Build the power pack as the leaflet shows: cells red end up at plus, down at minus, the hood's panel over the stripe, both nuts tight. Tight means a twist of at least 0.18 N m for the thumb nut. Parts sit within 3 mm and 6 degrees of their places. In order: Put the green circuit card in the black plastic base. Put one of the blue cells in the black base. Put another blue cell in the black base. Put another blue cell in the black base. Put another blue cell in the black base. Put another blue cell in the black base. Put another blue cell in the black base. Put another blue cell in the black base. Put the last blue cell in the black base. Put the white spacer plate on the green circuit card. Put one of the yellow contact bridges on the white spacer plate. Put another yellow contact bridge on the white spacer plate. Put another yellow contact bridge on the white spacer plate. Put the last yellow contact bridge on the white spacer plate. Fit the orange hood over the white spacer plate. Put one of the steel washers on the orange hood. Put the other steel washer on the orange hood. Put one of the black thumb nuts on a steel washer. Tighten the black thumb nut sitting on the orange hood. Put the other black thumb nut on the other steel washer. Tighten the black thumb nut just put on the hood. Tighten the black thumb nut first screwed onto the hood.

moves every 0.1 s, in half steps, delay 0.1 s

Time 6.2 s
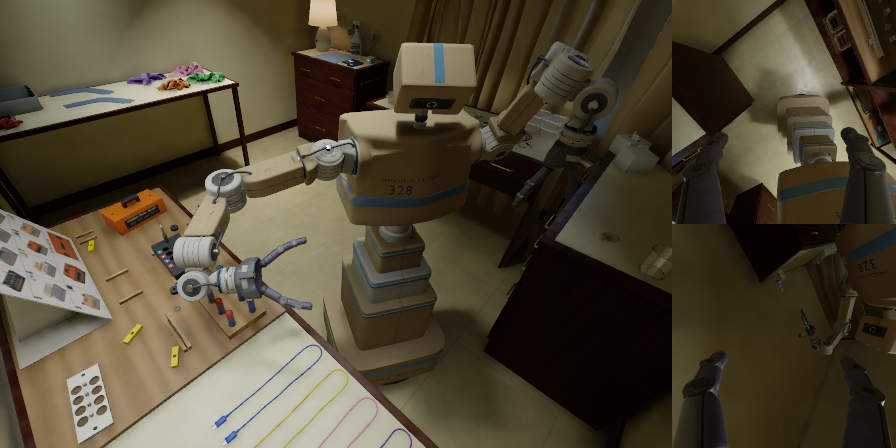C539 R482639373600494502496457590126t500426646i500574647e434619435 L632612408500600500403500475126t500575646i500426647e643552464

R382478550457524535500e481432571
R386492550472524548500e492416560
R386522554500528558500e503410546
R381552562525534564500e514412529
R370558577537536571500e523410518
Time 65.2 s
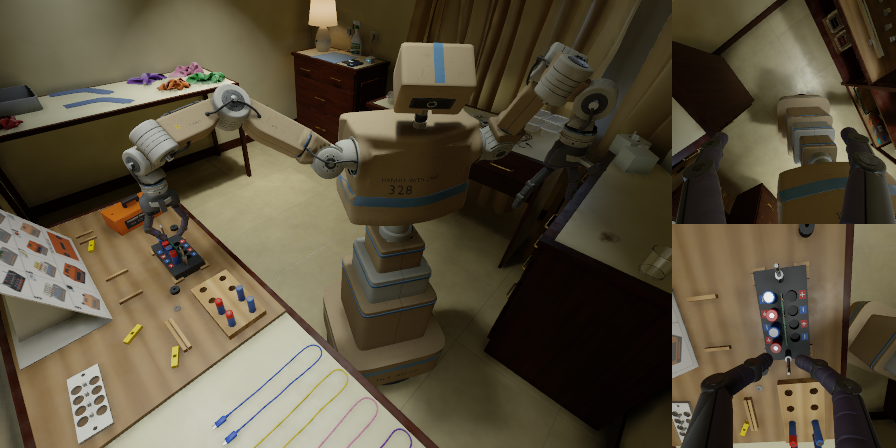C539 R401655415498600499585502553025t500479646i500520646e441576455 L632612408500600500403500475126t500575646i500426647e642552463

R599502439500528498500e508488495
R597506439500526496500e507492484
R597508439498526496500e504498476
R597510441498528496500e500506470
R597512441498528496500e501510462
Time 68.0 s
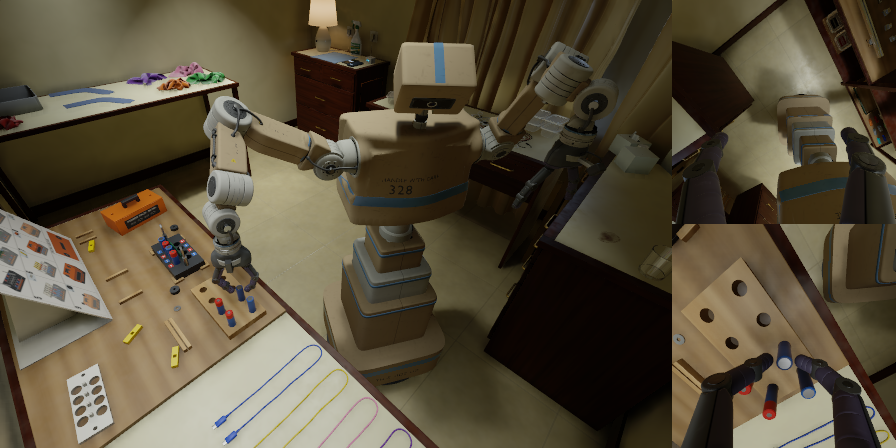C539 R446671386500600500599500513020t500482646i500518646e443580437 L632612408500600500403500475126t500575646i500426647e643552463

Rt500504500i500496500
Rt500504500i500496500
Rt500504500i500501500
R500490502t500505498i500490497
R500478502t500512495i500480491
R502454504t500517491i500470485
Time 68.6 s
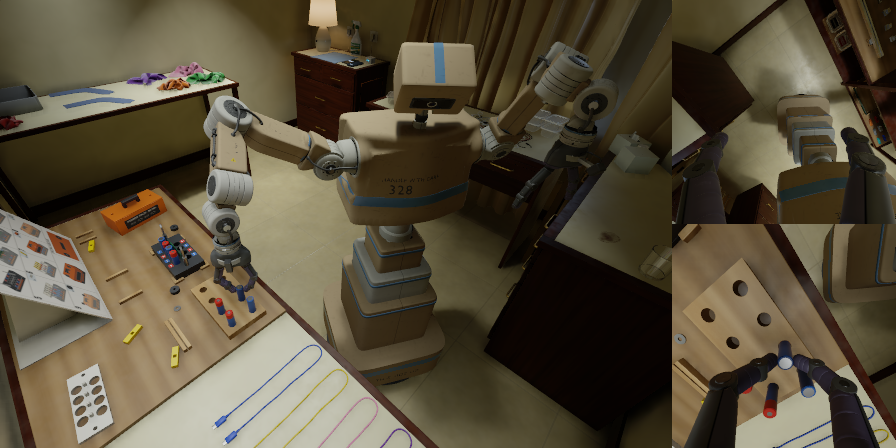C539 R446670386500600500599500513013t500485646i500515646e444579438 L632612408500600500403500475126t500575646i500426647e643552463

R502430504i500473486
R504428502t500518491i500472486
R504448502t500518492
R502472502
R500486502
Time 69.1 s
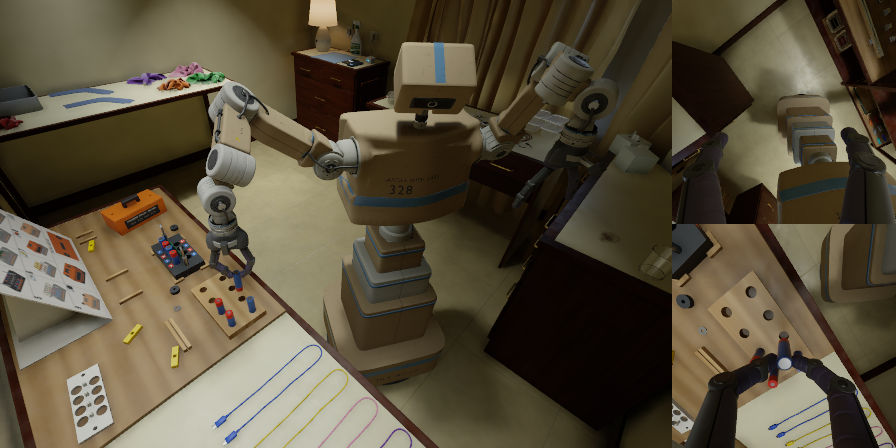C539 R446656386500600500599501512012t500486645i500515646e448572440 L633612408500600500403500475126t500575646i500426647e643552463

hold
hold
R478490520
R453482539
R434474553
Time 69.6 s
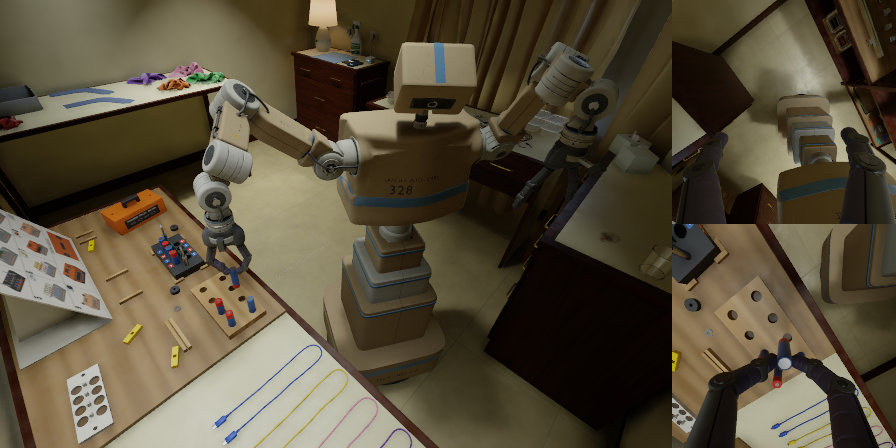C539 R439654391500600500599500513012t500486645i500515646e447571444 L632612408500600500403500475126t500575646i500426647e643552463

R427472561
R425472563
R423472563
R423472563
R423472563
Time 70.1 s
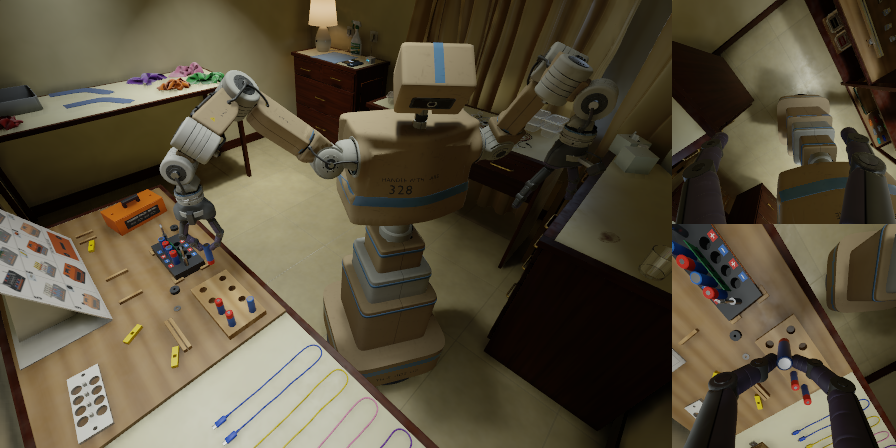C539 R420648405501600499599499513012t500486645i500515646e446569454 L632612408500600500403500475126t500575646i500426647e643552463

R421472562
R421476562
R428498559
R436522554
R459552535
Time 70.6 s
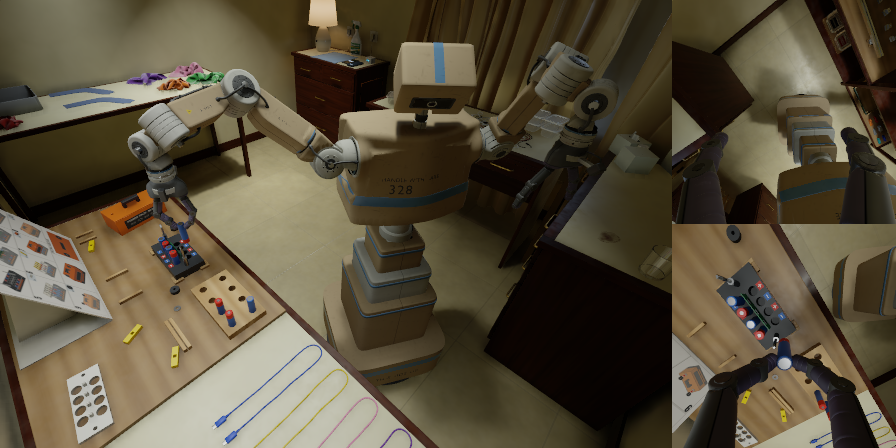C539 R400646420500600499599500512012t500486645i500515646e445570455 L632612408500600500403500475126t500575646i500426647e643552463

R481574519
R498566506
R502546502
R502520502
R502506502
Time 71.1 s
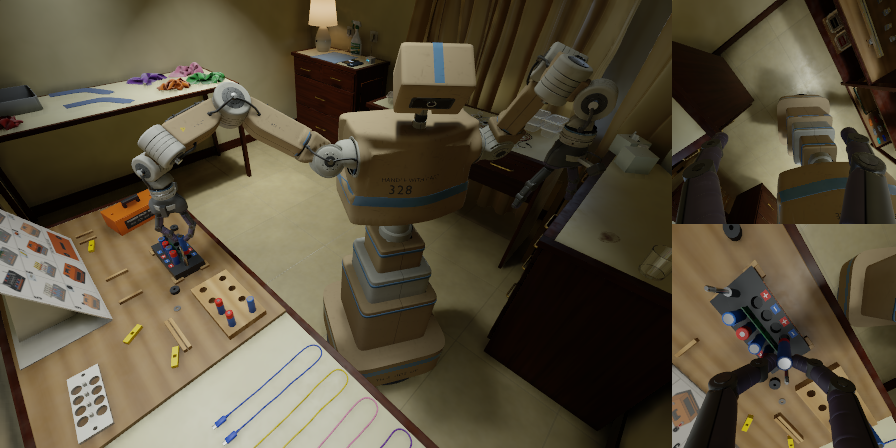C539 R397661422500600500599500513012t500486645i500515646e440578458 L632612408500600500403500475126t500575646i500426647e643552463

hold
hold
hold
R502506502500500498500
R502516502
R502518502500500498500
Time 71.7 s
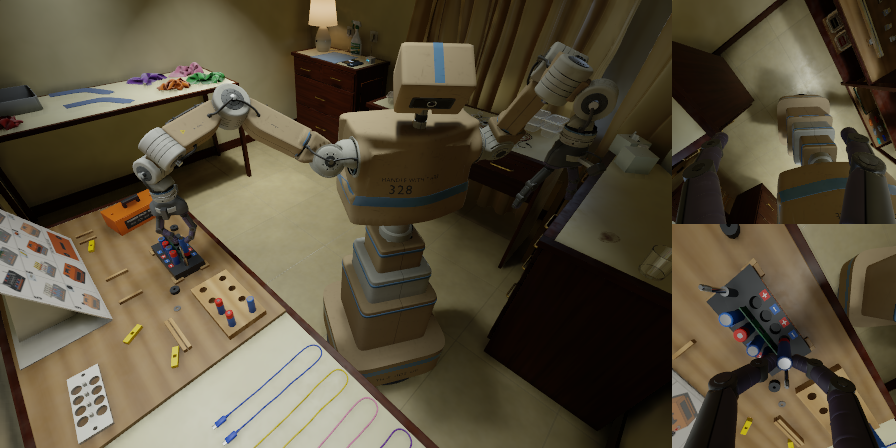C539 R398664422501600500599499513012t500486645i500515646e439579458 L632612408500600500403500475126t500575646i500426647e643552463

R502514502
R502514504
R502518502
R502518502
R502512502
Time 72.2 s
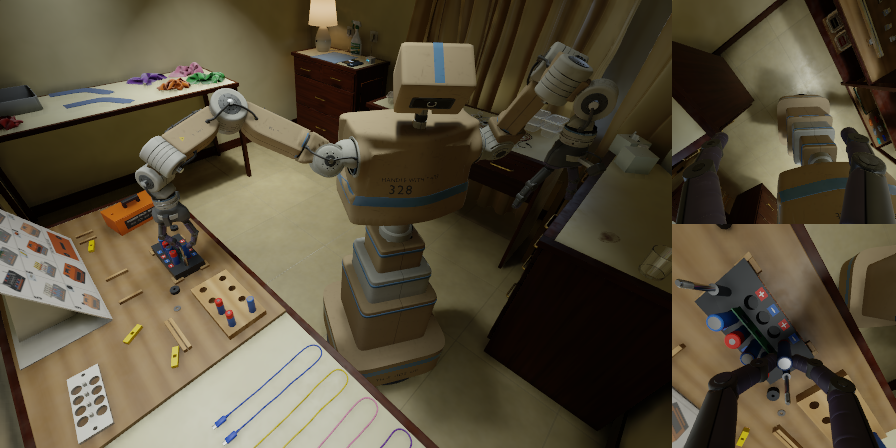C539 R398669422501600500599499513012t500486645i500515646e437582458 L632612408500600500403500475126t500575646i500426647e643552463

R502504504
hold
R502496502
hold
Rt500514494i500479490
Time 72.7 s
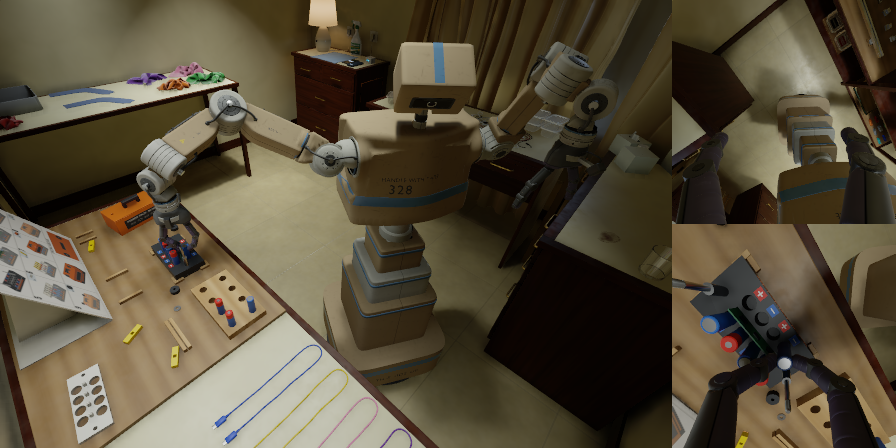C539 R398670422501600500599499513012t500486645i500515646e437583458 L632612408500600500403500475126t500575646i500426647e643552463

Rt500505498i500492497
Rt500499500i500501500
Rt500497500i500503500
Rt500496500i500504500
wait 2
Rt500498500
R502494502i500501500
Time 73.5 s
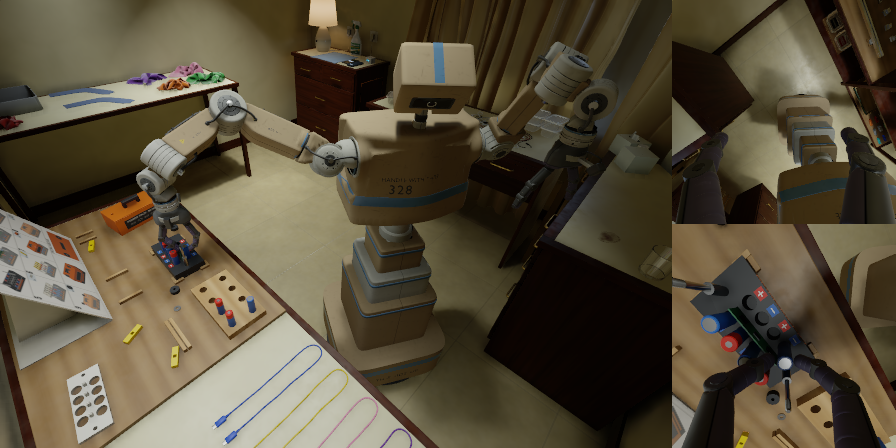C539 R398670422501600500599499512022t500481646i500519646e437583458 L632612408500600500403500475126t500575646i500426647e643552463

R502478502t500498500
R504458500
R513436491
R524428474
R542446451
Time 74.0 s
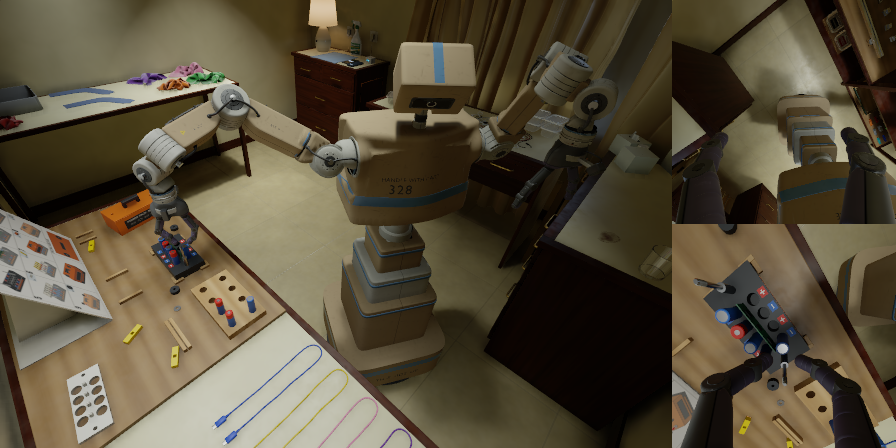C539 R400658419501600500599499513024t500479646i500520646e441576456 L632612408500600500403500475126t500575646i500426647e643552463

R557476434
R564496424
R564504422500502500500
R564508422
R564508424
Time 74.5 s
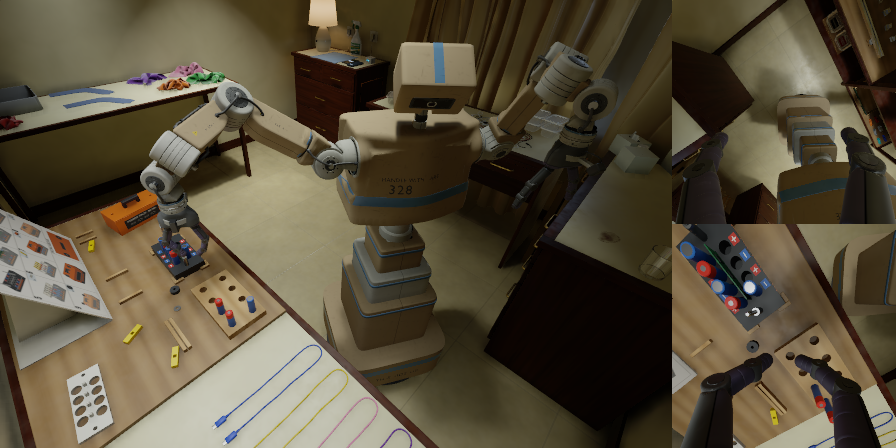C539 R416657399500600501599500512024t500479646i500520646e443575446 L632612408500600500403500475126t500575646i500426647e643552463

R564510424
R564510424
R561512426
R555514434
R540518453
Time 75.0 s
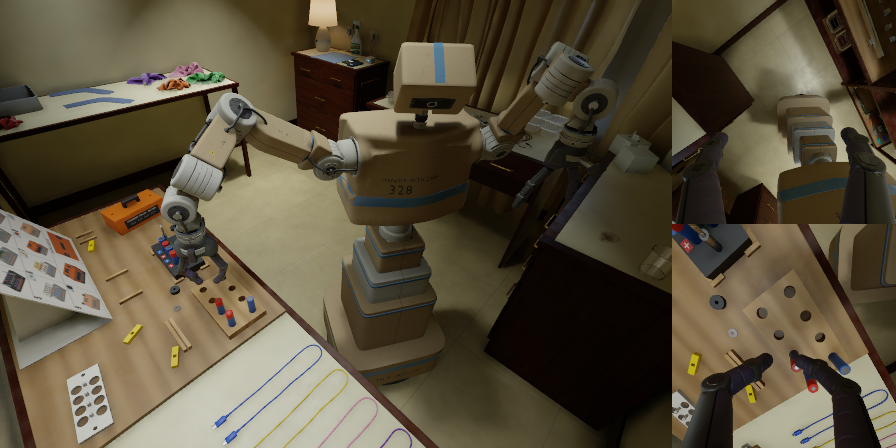C539 R433661378500600501599500512024t500479646i500520646e448577431 L633612408500600500403500475126t500575646i500426647e643552463

R524518472
R511512489
hold
hold
hold
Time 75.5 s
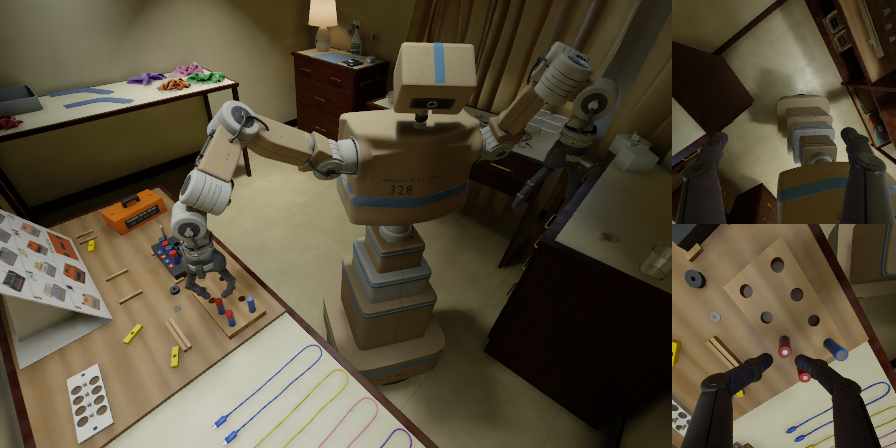C539 R435664375501600501599499512024t500479646i500520646e449579428 L632612408500600500403500475126t500575646i500426647e643552463

R504510502498500502500
R506522500
R504524502
R502522502
R502516504
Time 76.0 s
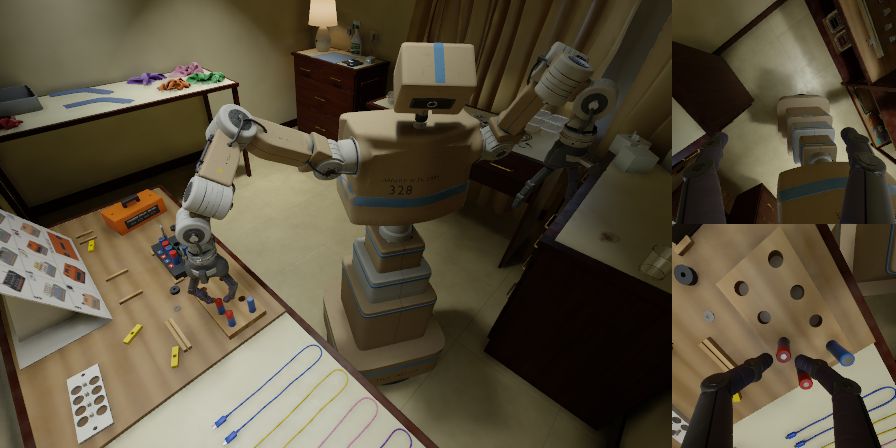C539 R436669375500600500599500512024t500479646i500520646e447581427 L632612408500600500403500475126t500575646i500426647e643552463

R502510504
hold
R502498502
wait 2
Rt500504500i500496500
hold
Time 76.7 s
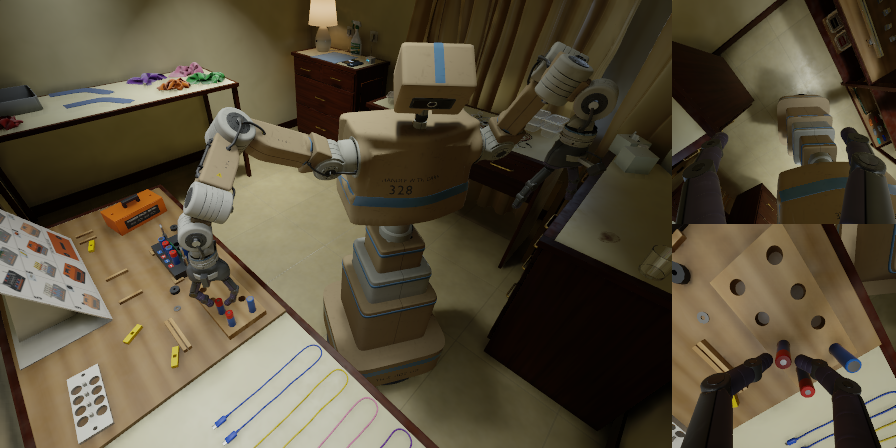C539 R436671375500600500599500512023t500480646i500520646e447582427 L632612408500600500403500475126t500575646i500426647e643552463

Ri500496500
Rt500504500i500496500
Rt500504500i500496500
Rt500501500i500495500
Rt500505498i500490496
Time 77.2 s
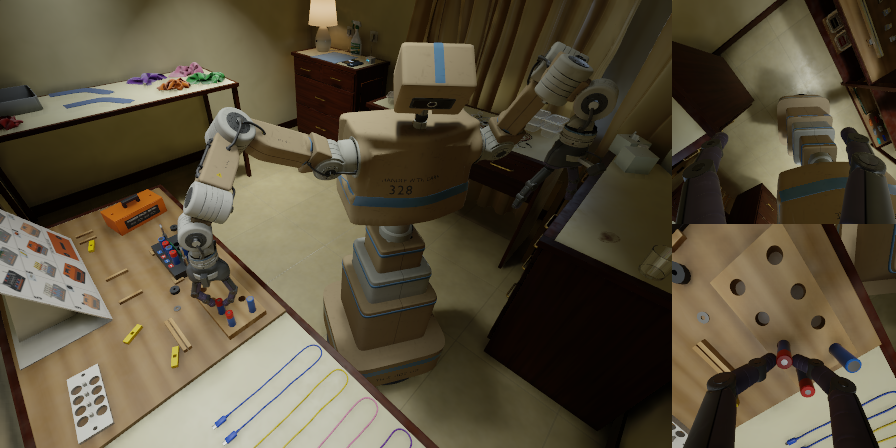C539 R436671375500600500599500512015t500484646i500515647e447582427 L632612408500600500403500475126t500575646i500426647e643552463

Rt500512495i500480491
Rt500519491i500473486
R502484504i500475487
R502466504t500519491i500474487
R502440502
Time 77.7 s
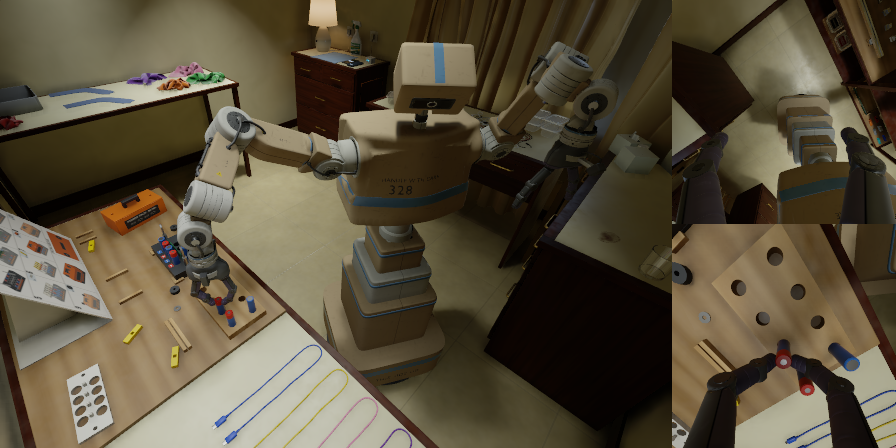C539 R436668375500600500599500512011t500485645i500513646e447581428 L632612408500600500403500475126t500575646i500426647e643552463

R502424502
R504436504
R502458504
R500480504
R502492502
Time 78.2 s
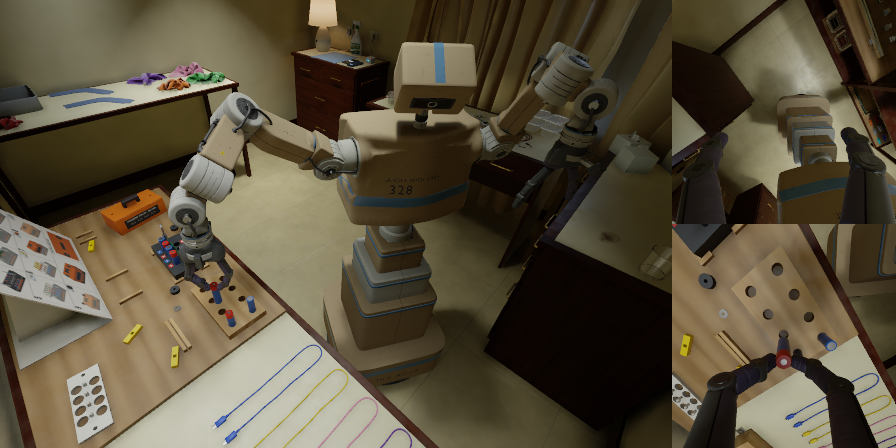C539 R436656375500600500599500512011t500485645i500513646e452574429 L632612408500600500403500475126t500575646i500426647e643552463

hold
hold
R482486529
R460476555
R444468574
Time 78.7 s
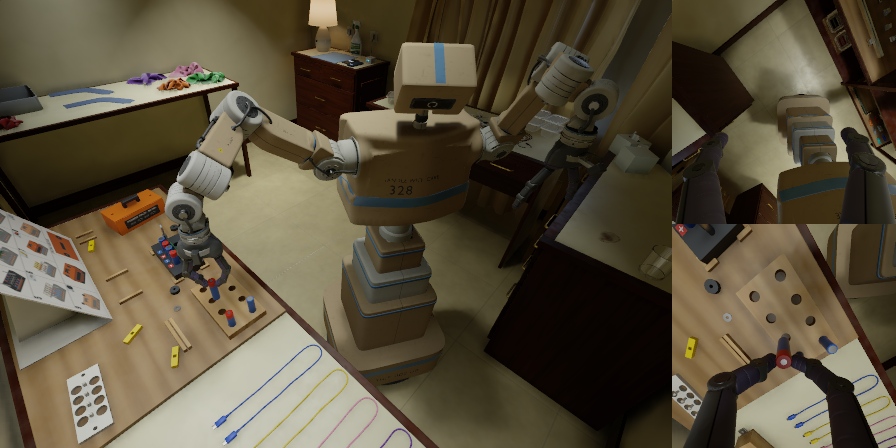C539 R430653382500600499599500512011t500485645i500513646e450574433 L632612408500600500403500475126t500575646i500426647e643552463

R438466582
R438464584e505474546
R436462586e511470541
R438462586
R436466586
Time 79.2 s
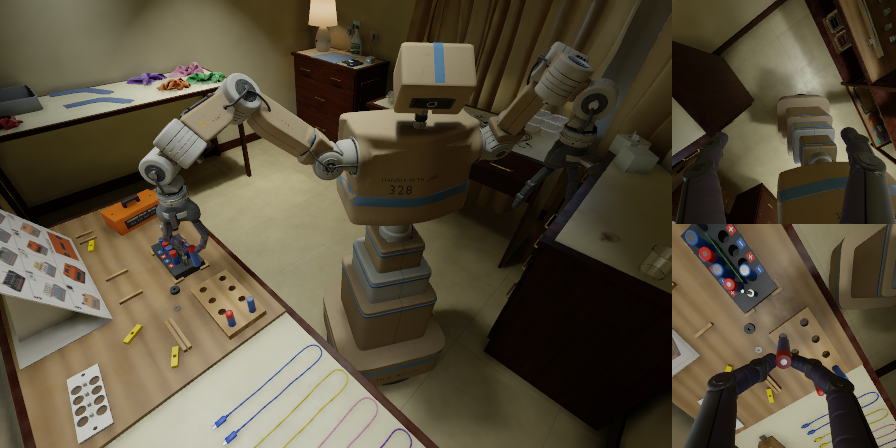C539 R414645401500600499599500512011t500485645i500513646e449568447 L633612408500600500403500475126t500575646i500426647e643552463

R433472587
R434484585
R436506584
R442532574
R460564553
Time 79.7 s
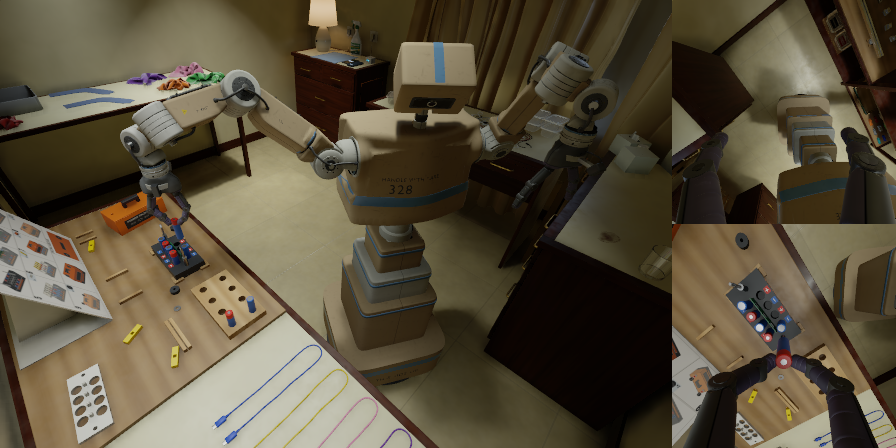C539 R395647424501600499599500512011t500485645i500513646e446570453 L632612408500600500403500475126t500575646i500426647e643552463

R478582530
R493572514
R500550504
R502526500
R502508502
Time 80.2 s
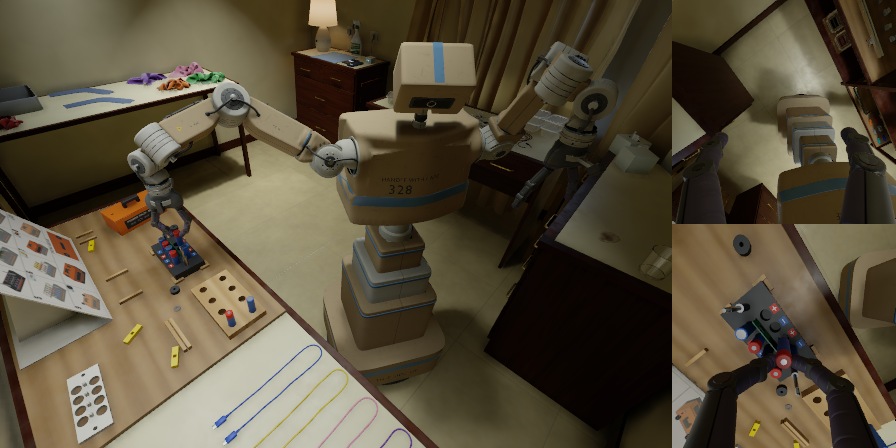C539 R393661427500600500599500512011t500485645i500513646e439578458 L632612408500600500403500475126t500575646i500426647e643552463

hold
hold
hold
R502508500502500500500
R502518500
R502518500502500502500
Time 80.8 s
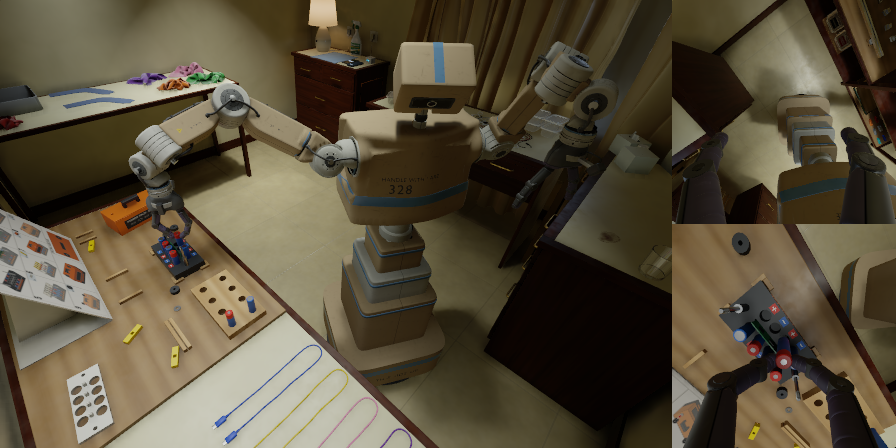C539 R393664427500600501599500512011t500485645i500513646e439579458 L632612408500600500403500475126t500575646i500426647e643552463

R502514502
R502514502
R502518502
R502518502
R502512502
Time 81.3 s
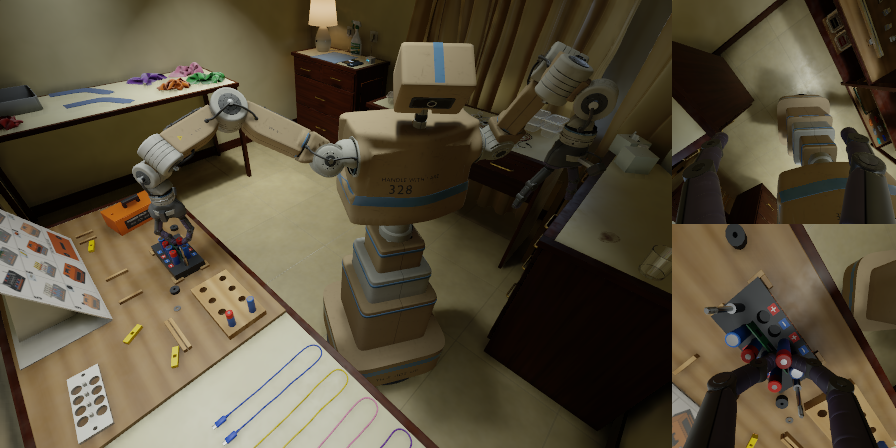C539 R393669426499600501599501512011t500485645i500513646e437582458 L632612408500600500403500475126t500575646i500426647e643552463

R502504502
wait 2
Rt500510496i500486494
Rt500501500i500499500
Rt500498500i500502500
R502498504t500496500i500504500
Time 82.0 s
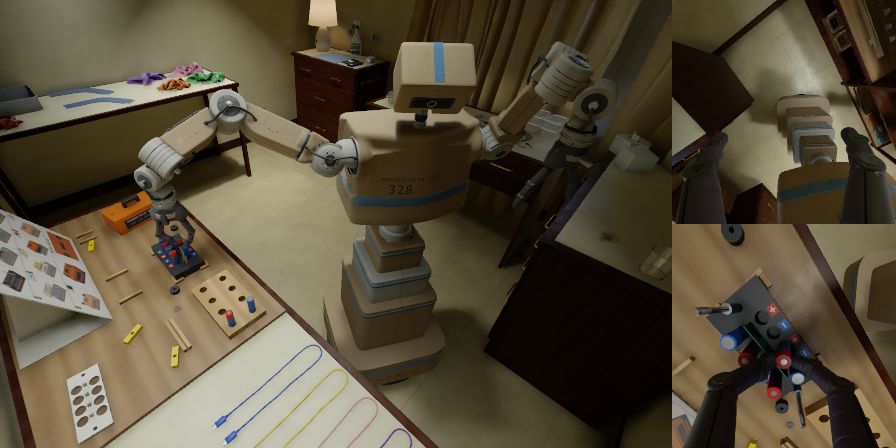C539 R393670426499600501599501512014t500484646i500515646e437582459 L632612408500600500403500475126t500575646i500426647e643552463

hold
Rt500497500
Rt500499500i500502500
Rt500499500i500502500
R502486502t500499500i500502500
R502468500
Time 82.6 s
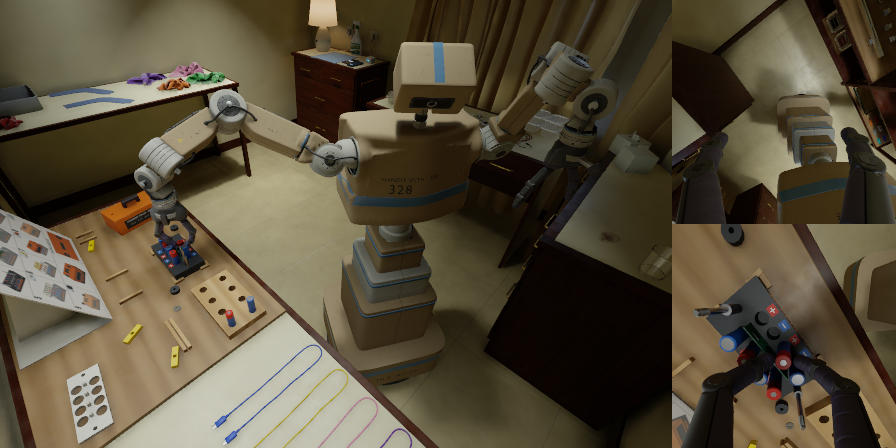C539 R393669427499600501599501512022t500480645i500519646e437582459 L632612408500600500403500475126t500575646i500426647e643552463

R508446497
R521428487
R542434473
R564462452498500498500
R576488441
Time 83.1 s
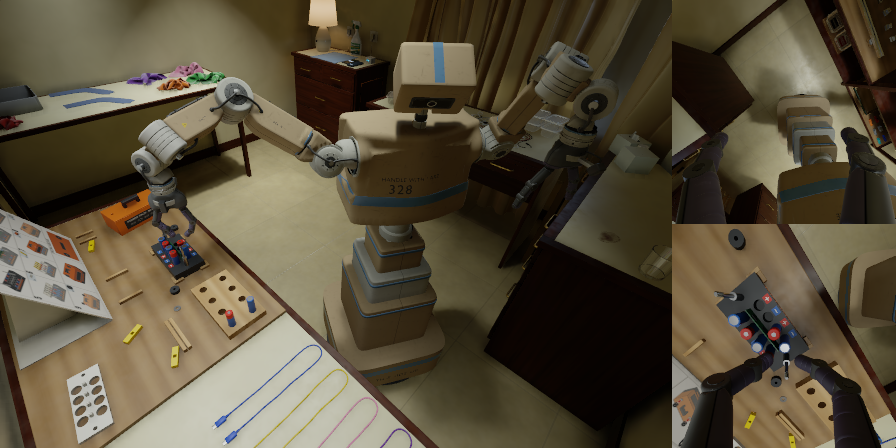C539 R401656420499600501599501512024t500480646i500520646e442574458 L633612408500600500403500475126t500575646i500426647e643552463

R583500436
R585504436
R583506438
R583508438
R581510438
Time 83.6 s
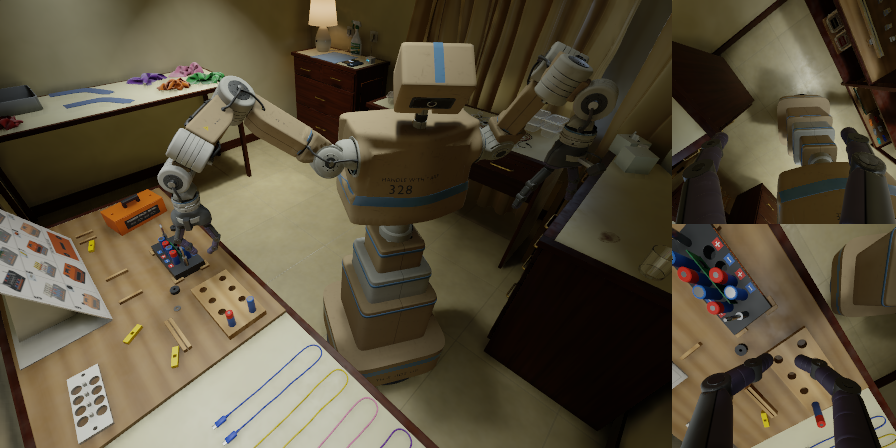C539 R425657401499600501599501512024t500480646i500520646e443574453 L632612408500600500403500475126t500575646i500426647e643552463

R583512436
R583510436
R583510436
R581508438
R576518441
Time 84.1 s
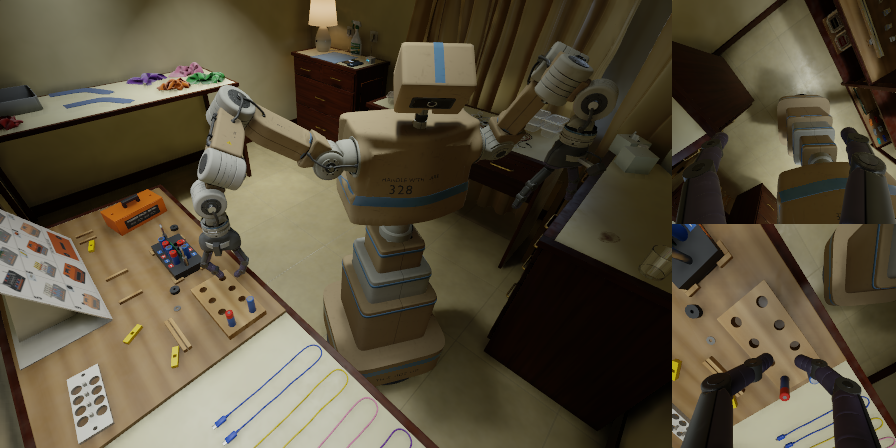C539 R447661384499600501599501512024t500480646i500520646e446575438 L632612408500600500403500475126t500575646i500426647e643552463

R568534449
R549542463496498498500
R523540484
R506528496498500498500
R500512502
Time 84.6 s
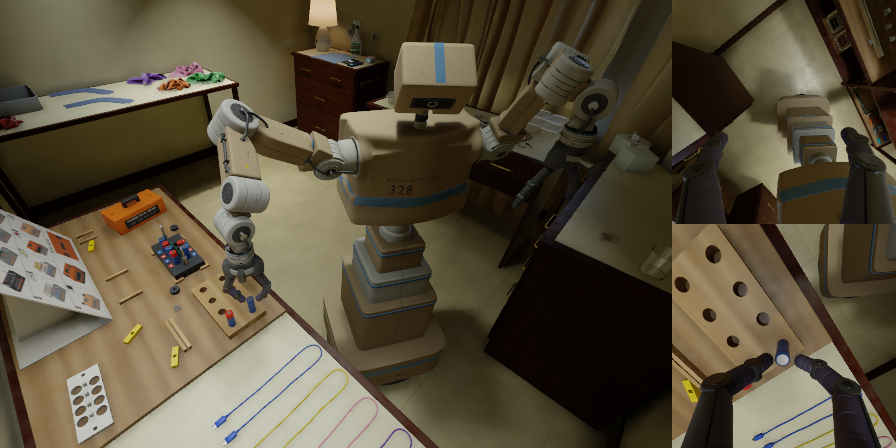C539 R455671377500600501599500512024t500480646i500520646e448579428 L632612408500600500403500475126t500575646i500426647e643552463

R502502502
hold
hold
hold
Rt500504500i500496500
hold
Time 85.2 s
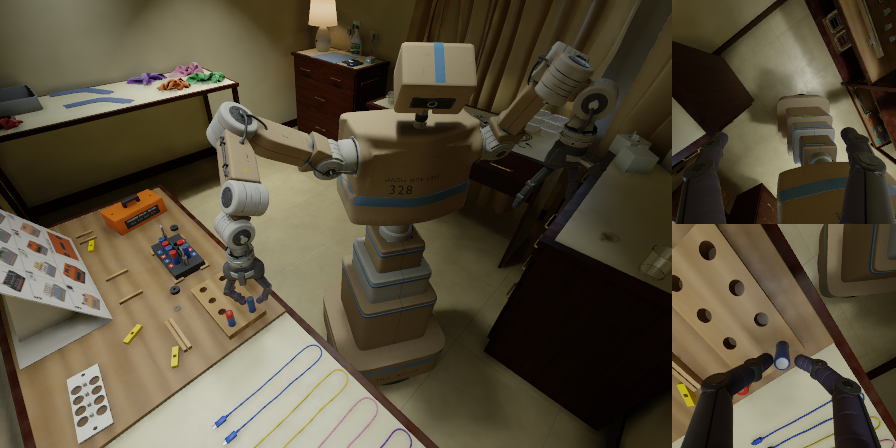C539 R455671377500600500599500512021t500481646i500519646e448580428 L632612408500600500403500475126t500575646i500426647e643552463

hold
Rt500504500i500496500
Ri500496500
Rt500499500i500499500
Rt500506498i500489496
Rt500513494i500479490
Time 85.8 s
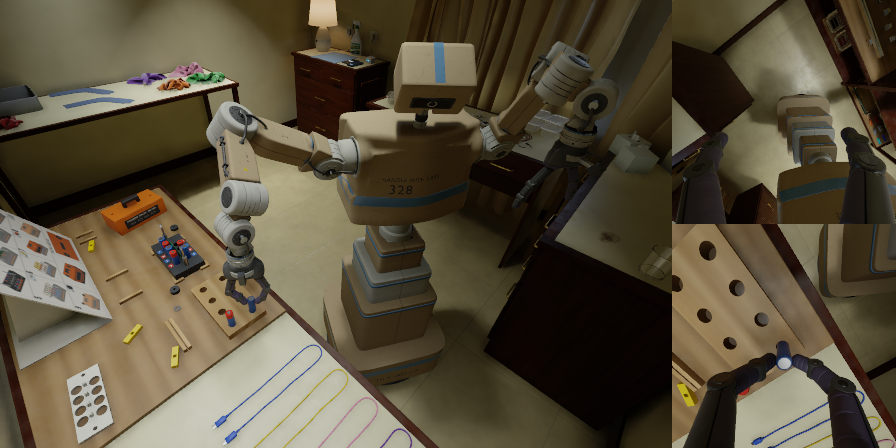C539 R455671377500600500599500512014t500484646i500515646e448580428 L632612408500600500403500475126t500575646i500426647e643552463

Rt500519491i500473486
Ri500475487
R500488504t500519491i500474487
R500476504t500518492
R502454502
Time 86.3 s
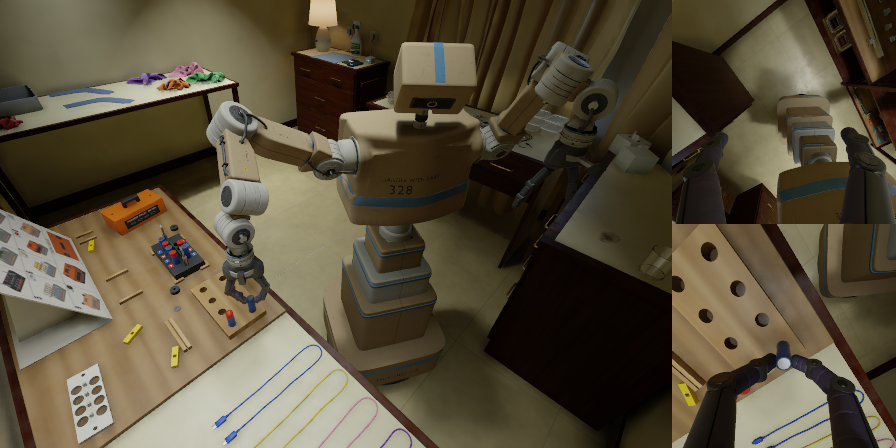C539 R455668377500600500599500512012t500485645i500514646e448579429 L632612408500600500403500475126t500575646i500426647e643552463

R502430502
R502428502
R502446504
R502470504
hold
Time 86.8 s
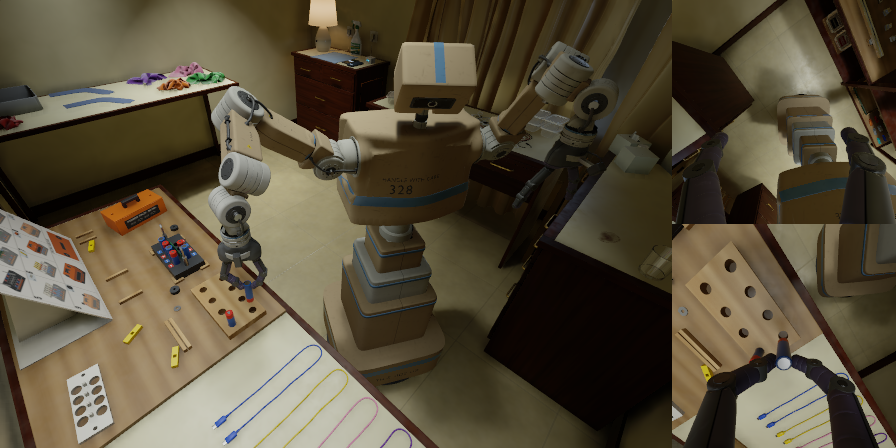C539 R455656377500600500599500512012t500485645i500514646e452572432 L632612408500600500403500475126t500575646i500426647e643552463

hold
hold
R502496502
R489492513
R468484532
R444476550
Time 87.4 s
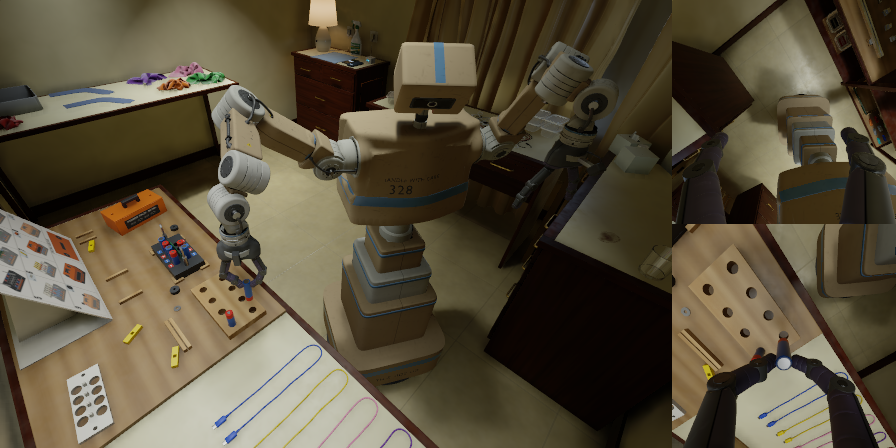C539 R452655380500600500599500512012t500485645i500514646e451572434 L633612408500600500403500475126t500575646i500426647e643552463

R431472563e490486553
R425470569e500478556
R423466569e502480550
R421466568e501486544
R423470569e504488534
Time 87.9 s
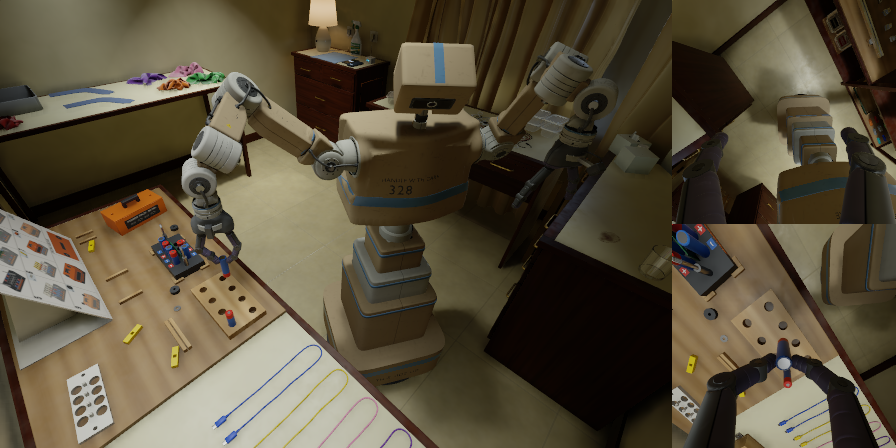C539 R432647396501600499599499512012t500485645i500514646e448568449 L633612408500600500403500475126t500575646i500426647e643552463

R421468570
R423468569
R425470567
R423470569
R421480570
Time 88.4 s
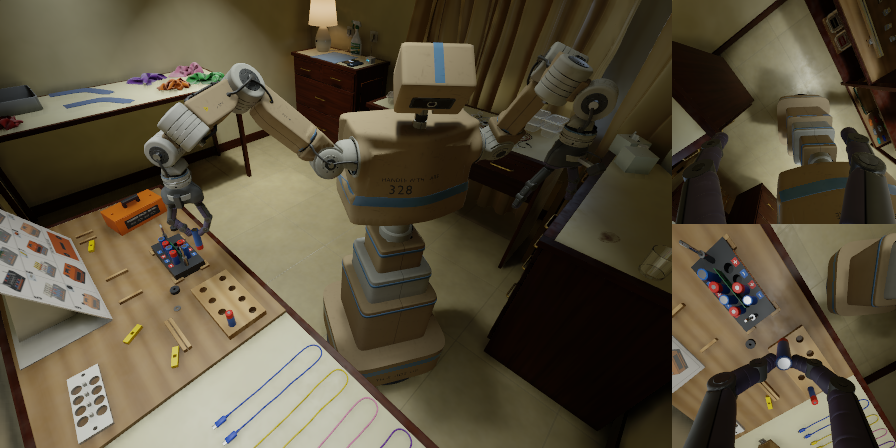C539 R413641412501600499599499512012t500485645i500514646e450565455 L632612408500600500403500475126t500575646i500426647e643552463

R421498570
R425520565
R429540561
R442558550
R466576532
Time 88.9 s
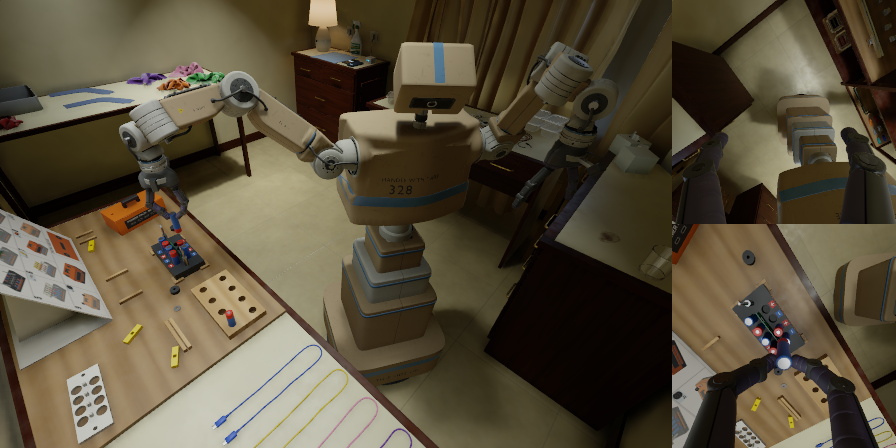C539 R392646429501600500599499512012t500485645i500514646e444573454 L632612408500600500403500475126t500575646i500426647e643552463

R483578517
R496560506
R502532502
R502514500
hold
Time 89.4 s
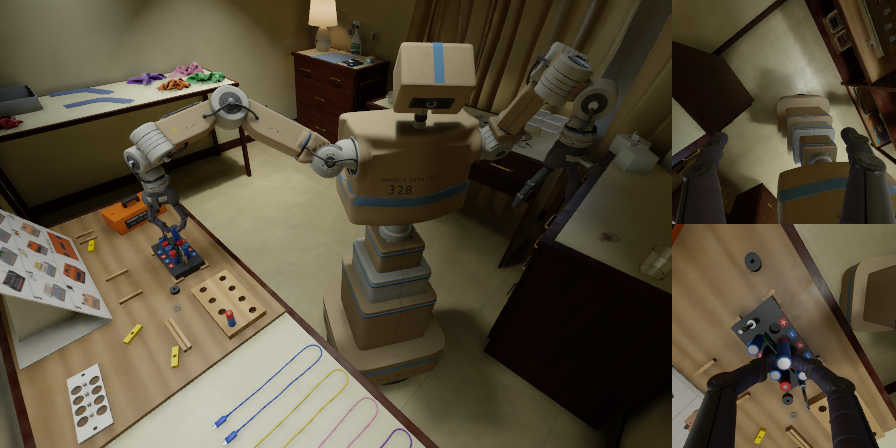C539 R389661432500600500599500512012t500485645i500514646e439579458 L632612408500600500403500475126t500575646i500426647e643552463

R502498502
hold
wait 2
R502508500
R502518500500500498500
R502518502
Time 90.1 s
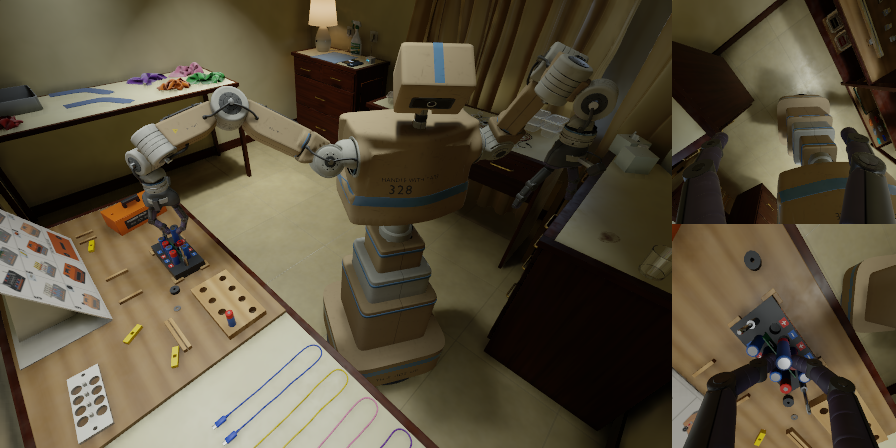C539 R389663431500600500599500512012t500485645i500514646e438581458 L633612408500600500403500475126t500575646i500426647e643552463

R500512502
R502514502
R502518502
R502518502
R502512502
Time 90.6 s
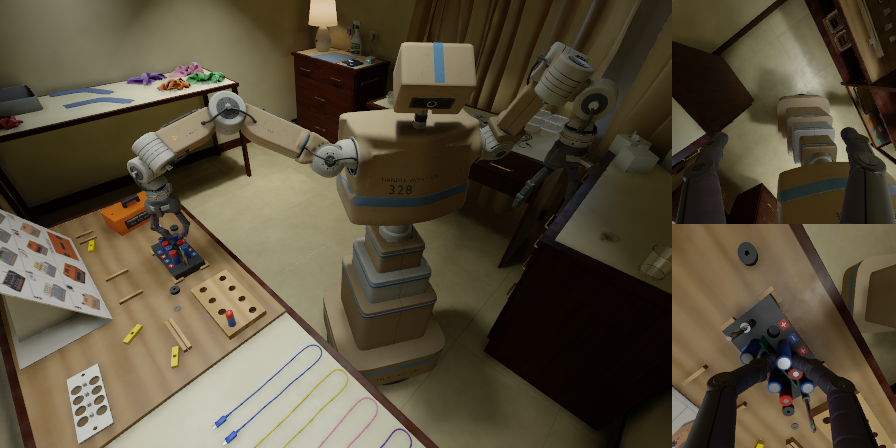C539 R389669431501600500599499512012t500485645i500514646e436584458 L632612408500600500403500475126t500575646i500426647e643552463

hold
hold
hold
R502498502t500509497i500486495
Rt500501500i500499500
Rt500498500i500502500
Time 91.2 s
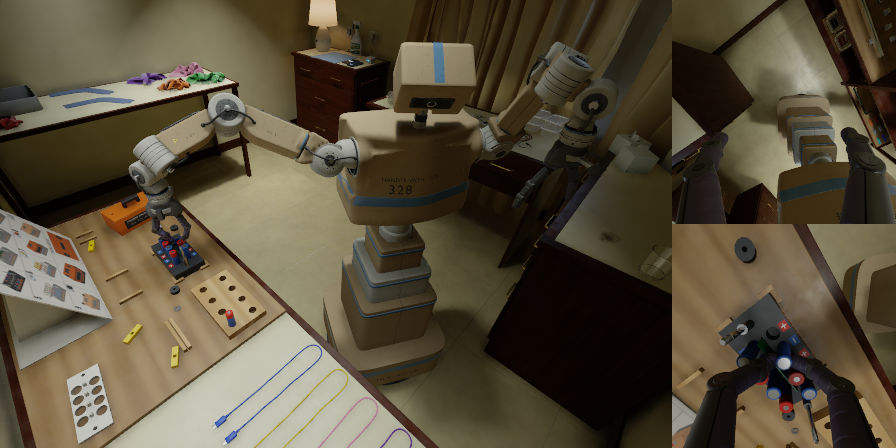C539 R389670431501600500599499512013t500484646i500514646e436584458 L632612408500600500403500475126t500575646i500426647e643552463

Rt500497500i500504500
hold
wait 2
Rt500499500i500501500
R502486502
R504466500500498500500t500498500i500502500
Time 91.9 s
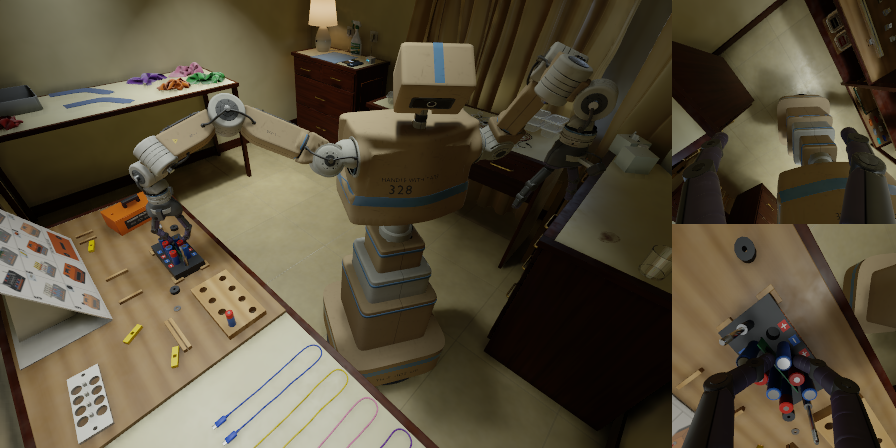C539 R389669431501600500599499512021t500481646i500518646e436584458 L632612408500600500403500475126t500575646i500426647e643552463

R513450491500488500500
R526438476500476500500
R537442461500468500500
R548458449498464500500
R554474442498464500500
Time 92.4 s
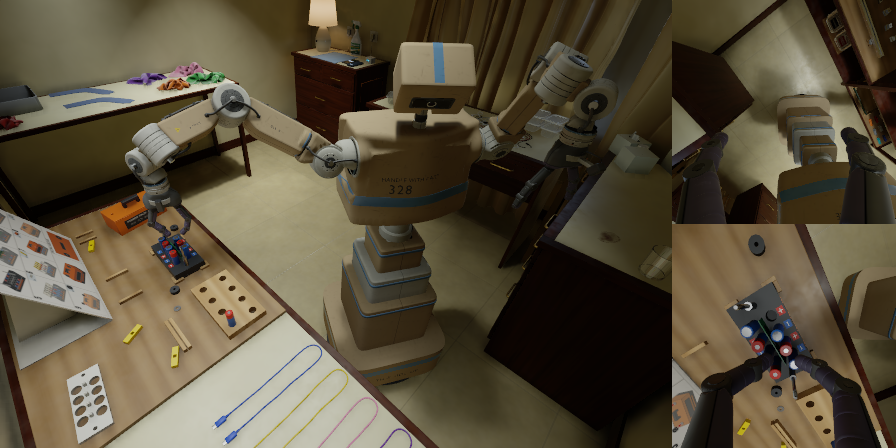C539 R396657423500600501594500533024t500480646i500520646e442575455 L633612408500600500403500475126t500575646i500426647e643552463

R555486438500464500500
R557496436500464500500
R557500438498464500500
R559502438498464498500
R557504438498464498500
